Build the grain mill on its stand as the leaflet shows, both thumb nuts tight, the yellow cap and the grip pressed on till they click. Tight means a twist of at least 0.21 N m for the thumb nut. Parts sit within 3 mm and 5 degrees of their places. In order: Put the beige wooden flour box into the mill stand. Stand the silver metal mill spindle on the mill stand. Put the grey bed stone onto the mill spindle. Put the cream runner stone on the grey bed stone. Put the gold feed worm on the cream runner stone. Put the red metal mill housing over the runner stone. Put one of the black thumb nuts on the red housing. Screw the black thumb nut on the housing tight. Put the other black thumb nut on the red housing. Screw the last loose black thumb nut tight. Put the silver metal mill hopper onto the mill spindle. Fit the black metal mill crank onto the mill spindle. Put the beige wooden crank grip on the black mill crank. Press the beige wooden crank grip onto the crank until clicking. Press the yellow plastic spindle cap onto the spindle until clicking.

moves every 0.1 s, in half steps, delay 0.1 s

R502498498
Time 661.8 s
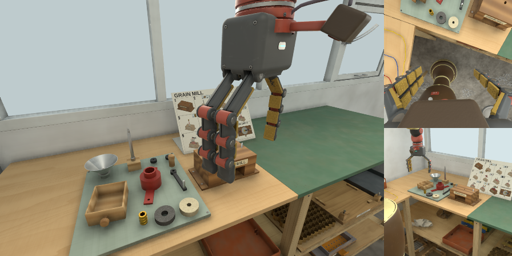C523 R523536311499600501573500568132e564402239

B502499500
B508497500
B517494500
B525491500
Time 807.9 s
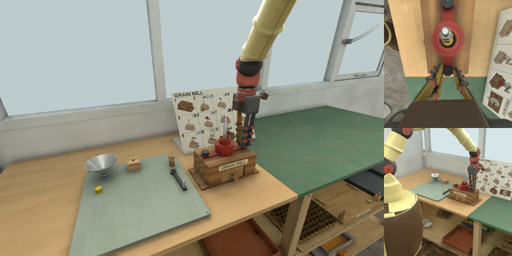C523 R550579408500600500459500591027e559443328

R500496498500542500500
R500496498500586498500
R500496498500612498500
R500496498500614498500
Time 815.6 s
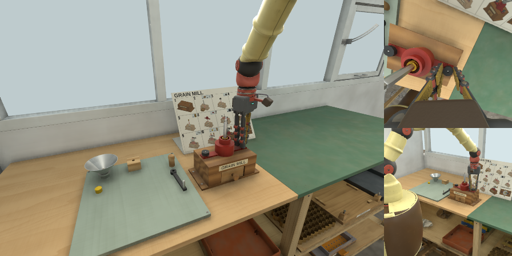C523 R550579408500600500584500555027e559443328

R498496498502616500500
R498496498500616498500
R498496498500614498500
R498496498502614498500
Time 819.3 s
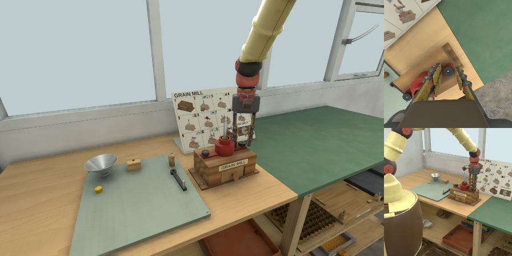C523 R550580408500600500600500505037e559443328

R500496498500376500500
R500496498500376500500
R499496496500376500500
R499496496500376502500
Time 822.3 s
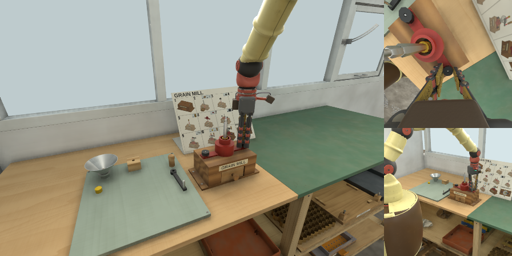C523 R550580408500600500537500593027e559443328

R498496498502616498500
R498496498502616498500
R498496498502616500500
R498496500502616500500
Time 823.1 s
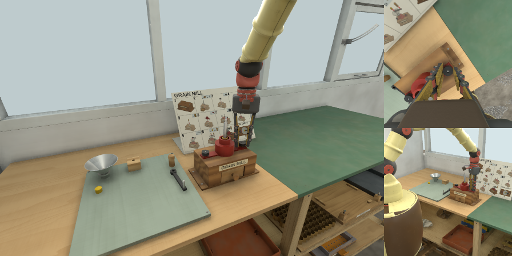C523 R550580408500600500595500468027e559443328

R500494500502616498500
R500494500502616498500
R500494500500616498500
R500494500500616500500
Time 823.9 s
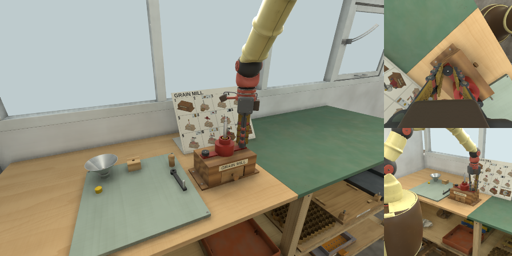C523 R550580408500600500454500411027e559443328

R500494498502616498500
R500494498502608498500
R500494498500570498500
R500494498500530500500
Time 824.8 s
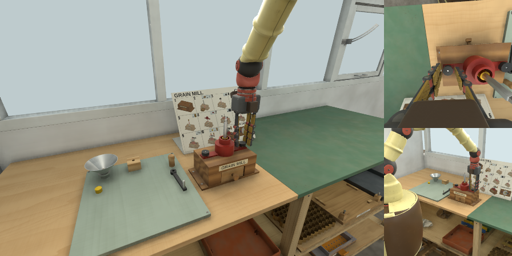C523 R550580409500600500407500463037e559443328

R501496496500452500500
R501496496500404500500
R501496496500376500500
R498496498500376502500
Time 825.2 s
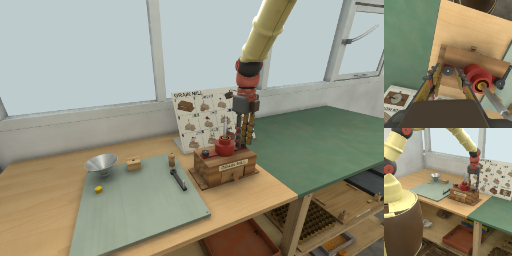C523 R550580409500600500438500421037e559443328

R498496498500376502500
R500496498500376502500
R501496496500376500500
R501496496500376500500
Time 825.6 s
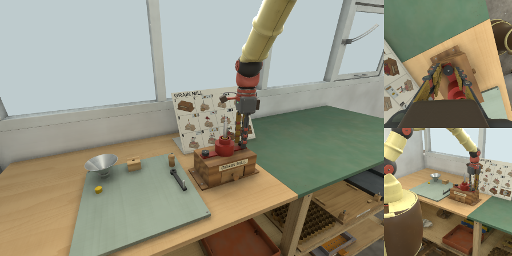C523 R550580409500600500520500402037e559443328

R501496496500376502500
R500496498500376502500
R500496498500376502500
R498498498500376500500
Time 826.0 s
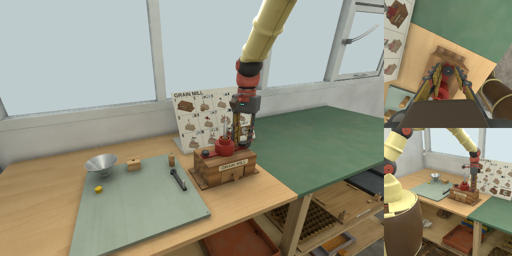C523 R550580409500600500588500452037e559443328

R501498496500376500500
R501496496500376500500
R501496496500376502500
R498496498500376502500
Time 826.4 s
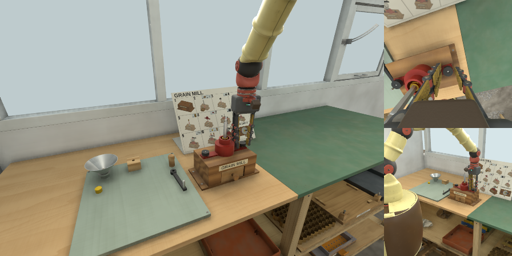C523 R550580409500600500593500536037e559443328

R500496498500376502500
R500496498500374500500
R501496496500374500500
R499496496500376500500
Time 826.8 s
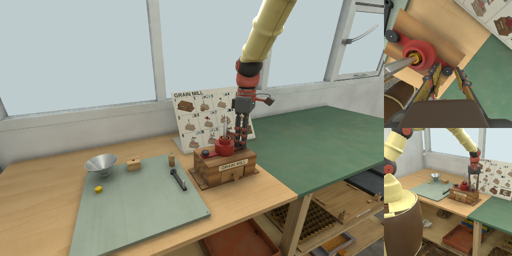C523 R550580409500600500532500595037e559443328

R499496496500376502500
R501496496500376502500
R500496498500376502500
R500496498500376502483
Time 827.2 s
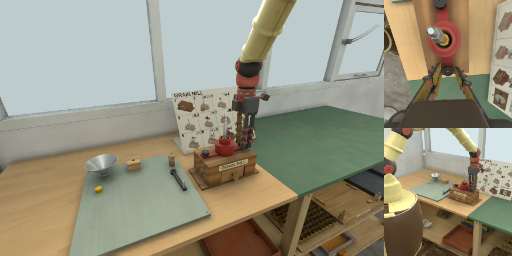C523 R550580408500600500458500591037e559443328

R498496498500376502500
R499496496502384500500
R499496496502424500500
R501496496
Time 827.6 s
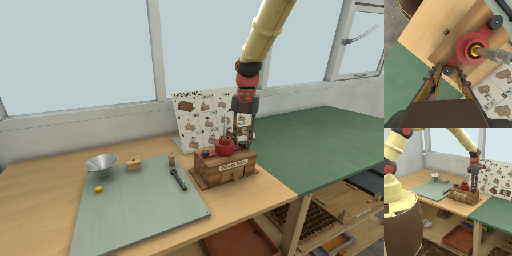C523 R550580408500600500404500527029e559443328

hold
R500496498500500500500
hold
R500496498500500500492
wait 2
R500496498500546500500
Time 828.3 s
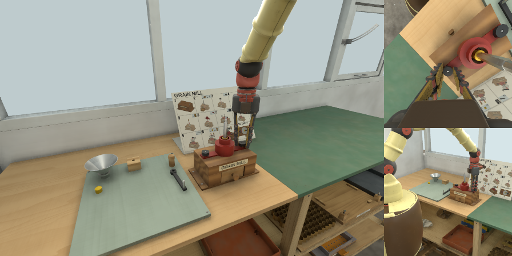C523 R550580408500600500403500525027e559443328

R500496498500590500500
R500496498502614498500
R500496498500616498500
R500496498500616498500
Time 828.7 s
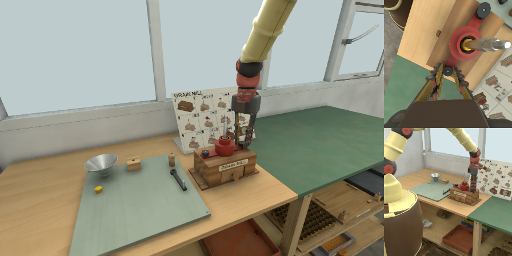C523 R550580408500600500434500575027e559443328

R500496498500616498500
R500496498500616498500
R500496498500616498500
R500496498500614498500
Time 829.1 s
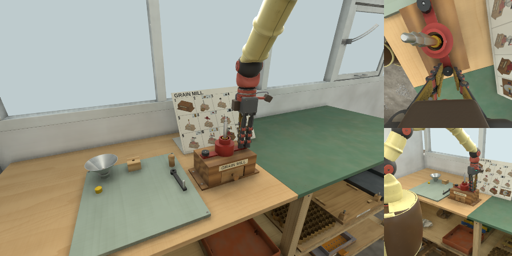C523 R550580409500600500509500600027e559443328

R498496498500614498500
R498496498500616498500
R498496498502616500500
R498496498502616500500
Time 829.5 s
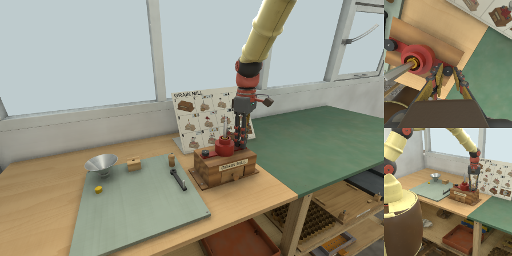C523 R550580409500600500571500570027e559443328

R498496498502616498500
R498496498500616498500
R498496498500614498500
R498496498500616498500
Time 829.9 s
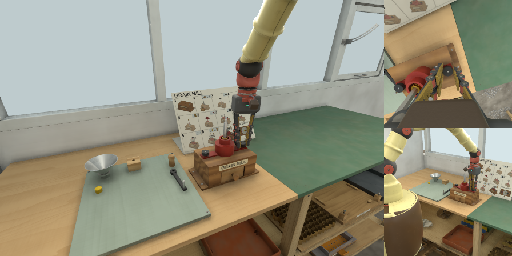C523 R550580409500600500599500487027e559443328

R498496498502616498500
R498496498500616498500
R498496498500614498500
R498496498500616498500
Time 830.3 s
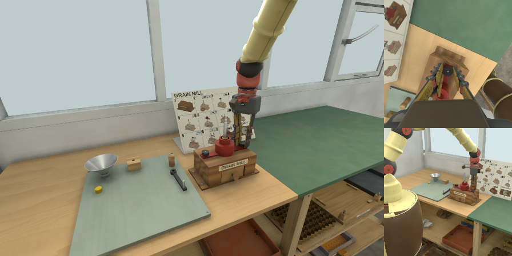C523 R550580408500600500559500419027e559443328

R498494498500616498500
R498494498500616498500
R498494498500616498500
R498494498502616498500
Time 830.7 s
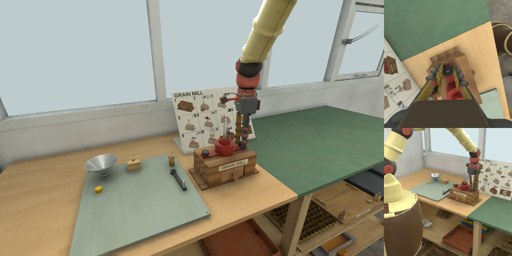C523 R550580408500600500482500402027e559443328

R498494498502614498510
R498494498502614498500
R498494498502608498500
R500494498502572500500
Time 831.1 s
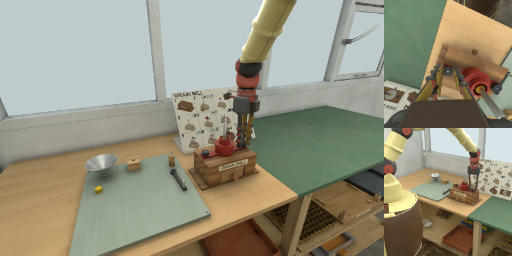C523 R550580408500600499417500444027e559443328

hold
hold
R499498496500500498500
hold
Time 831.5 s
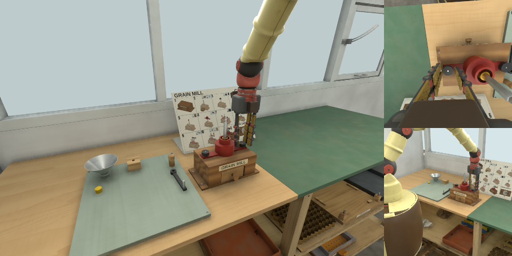C523 R550580409500600500407500464037e559443328

hold
R500496498
hold
hold
R501496496500452502500
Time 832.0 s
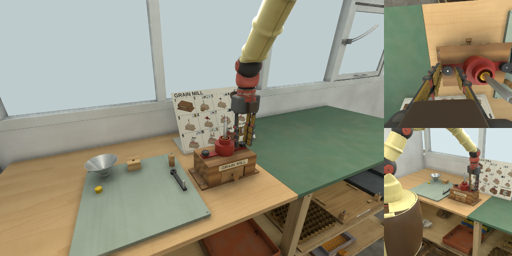C523 R550580409500600500407500464037e559443328

R501496496500404502500
R501496496500376502500
R498496498500376500500
R498496498500376500500
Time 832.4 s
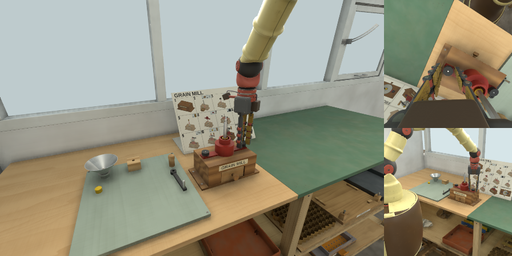C523 R550580408500600500447500415037e559443328

R498496498500376500500
R501496496500376502500
R501496496500376502500
R503496496500376502500
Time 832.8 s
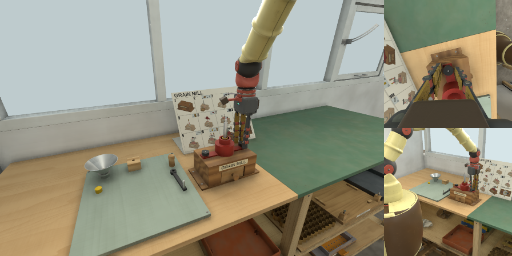C523 R550580409500600500541500409037e559443328

R500496498500376502500
R500496498500376500500
R498496498500376500500
R499496496500376500500
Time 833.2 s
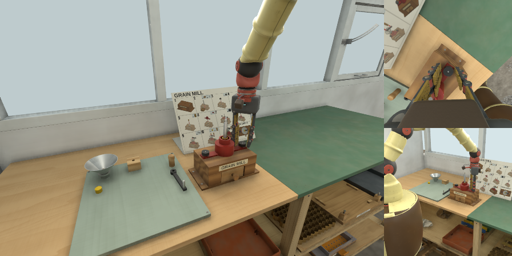C523 R550580409500600500596500472037e559443328

R501496496500376502500
R501496496500376502500
R500496498500376502500
R500496498500374500500
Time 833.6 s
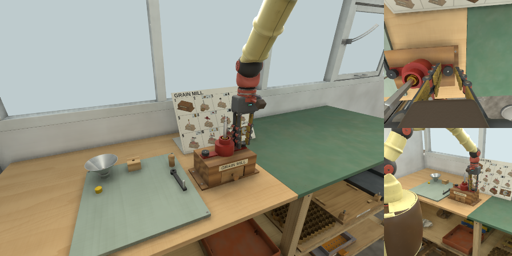C523 R550580409500600500583500555037e559443328

R501498496500374500500
R499498496500376500500
R499496496500376502500
R498496498500376502500
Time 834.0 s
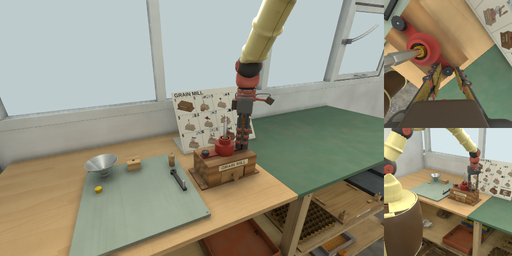C523 R550580408500600500511500599037e559443328

R500496498500376502500
R500496498500376500500
R501496496502376500463
R499496496502376502500
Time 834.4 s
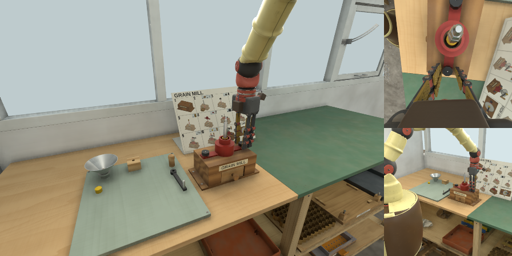C523 R550580409500600500439500580037e559444328

R501496496500384502500
R500496498500424500500
R500496498500468500500
hold
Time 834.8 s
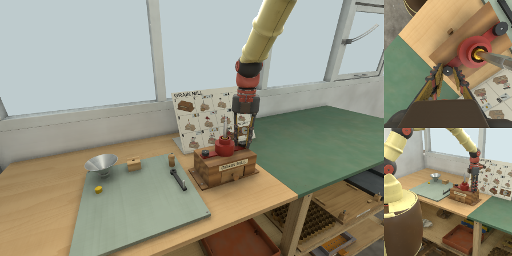C523 R550580409500600500403500525028e559443328

hold
hold
hold
R499496496500544500500
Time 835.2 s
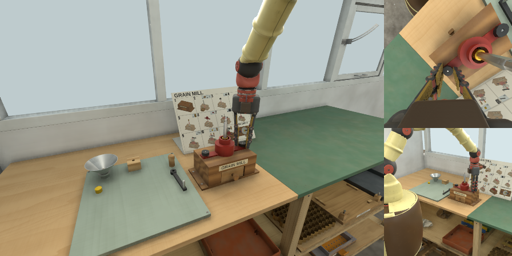C523 R550580409500600500403500525027e559443328

R499496496500586500500
R499496496500608498500
R499496496500610498500
R498496498500610498500
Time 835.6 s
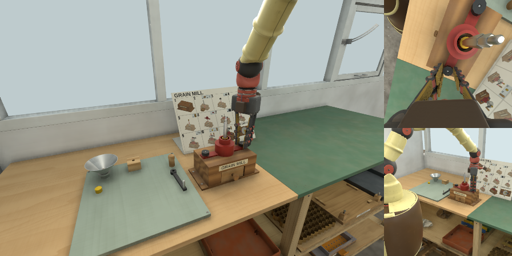C523 R550580409500600500431500573027e559443328

R498496498500610500500
R498496498500610500500
R498496498500610500500
R498496498500610498500
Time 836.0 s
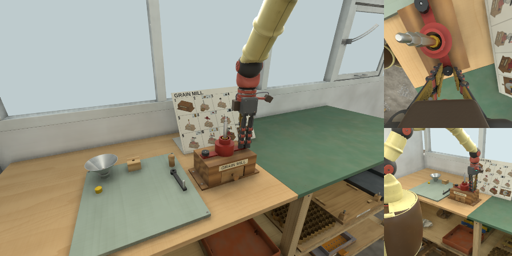C523 R550580408500600500501500600027e559443328

R498496498500612498500
R498496498502612498500
R498496498502610500500
R498496498502610500500
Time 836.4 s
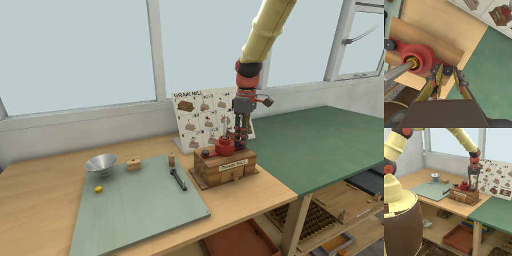C523 R550580408500600500571500571027e559444328

R498496500502610498500
R498496500502610498500
R498496500502610498500
R498496500502610498500
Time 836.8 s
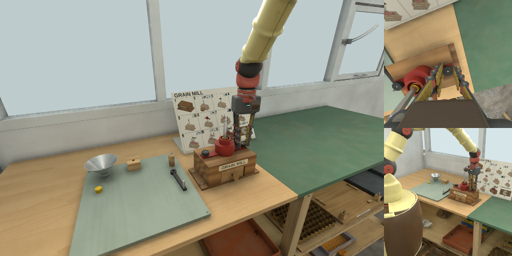C523 R550580408500600500600500492027e559444328

R498496500502606498500
R500494500500592500500
R500494500500578500500
R500494500502568498500
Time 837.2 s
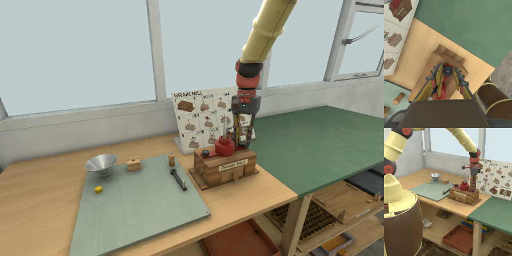C523 R550580408500600499578500437027e559444328

R500494500502566498500
R500494500500566498500
R500494500500566500500
R500494498500566500500
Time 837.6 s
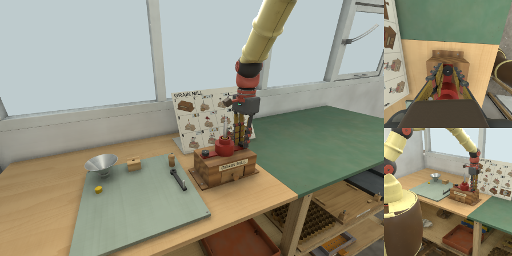C523 R550580408500600500541500409027e559444328

R500494498502566498500
R500494498500566498500
R500494498500564498500
R500494498502550500500
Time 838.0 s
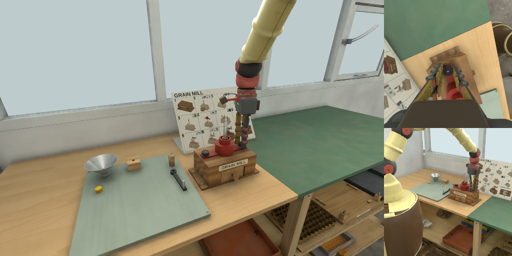C523 R550580408500600499492500400027e559444328

R501496496500478500500
R501496496500460500500
R498496498
hold
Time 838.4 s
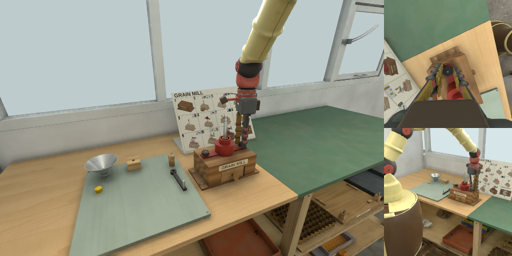C523 R550580408500600500501500400027e559443328

hold
R498496498500514500500
R498496498500530500500
R498496498500540500500
R501496496500542500500
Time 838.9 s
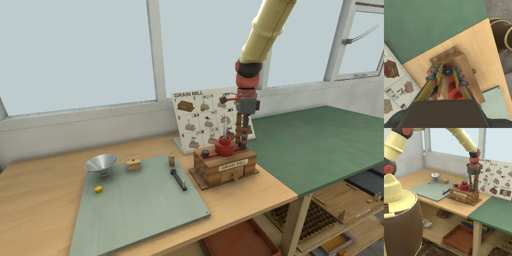C523 R550580408500600499489500401027e559444328

R501496496502542500500
R501496496502540500500
R501496496500528500500
hold
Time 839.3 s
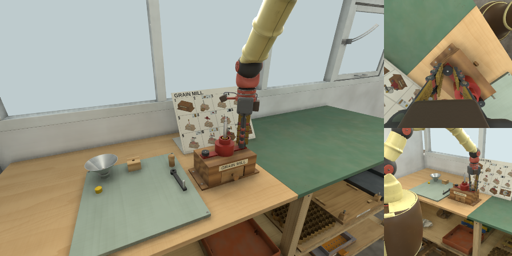C523 R550580408500600500466500406027e559443328

hold
hold
R503496496500516498500
R503496496500530498500
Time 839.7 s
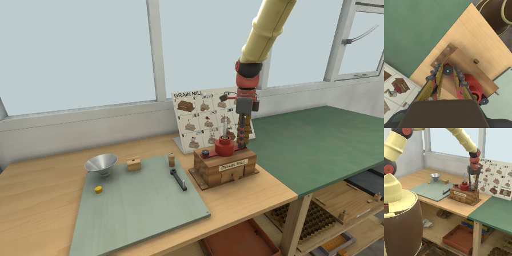C523 R550580409500600500461500408027e559443328

R501496496500526498500
R501496496500512500500
hold
R498496498500502500500
